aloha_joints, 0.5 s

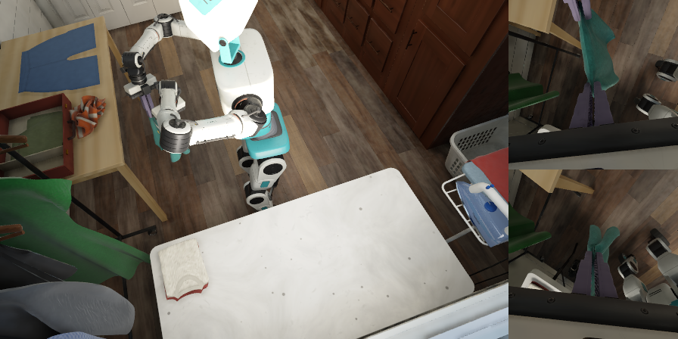R joints 93 30 -80 99 -84 88 -56, 465 -57 1038, 6 21 -98, -81 -56 -17, 6. L joints 124 27 -109 124 -82 67 36, 388 55 1037, 27 -9 -96, -81 -55 -17, 5. Torso joints 389. Base. Camera 116 983 2115, -4 -51 -86, -98 19 -7
[2.162, 0.479, -1.903, 2.161, -1.434, 1.174, 0.635, 0.04, 1.623, 0.523, -1.399, 1.721, -1.475, 1.541, -0.973, 0.05, 0.389, 0.000, 0.000, 0.000]

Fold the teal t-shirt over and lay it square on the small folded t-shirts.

[2.162, 0.481, -1.904, 2.162, -1.435, 1.173, 0.632, 0.01, 1.623, 0.520, -1.400, 1.718, -1.477, 1.540, -0.973, 0.06, 0.389, 0.034, 0.002, 0.148]
